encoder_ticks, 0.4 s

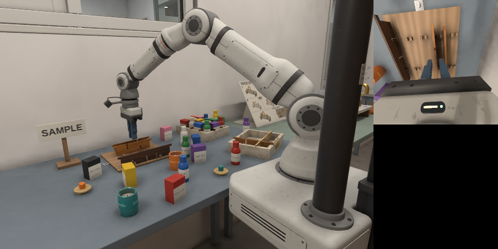R joints -27 48 74 0 58 -69, 642 300 81, -1 0 -100, 99 10 -1, 18. Torso joints 521. Base. Camera -289 583 368, 83 -49 -25, -51 -86 -3
1738,2595,2893,2051,2707,1266,18,521,0,0,2048

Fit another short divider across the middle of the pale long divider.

1737,2622,2907,2048,2664,1269,18,521,0,0,2048
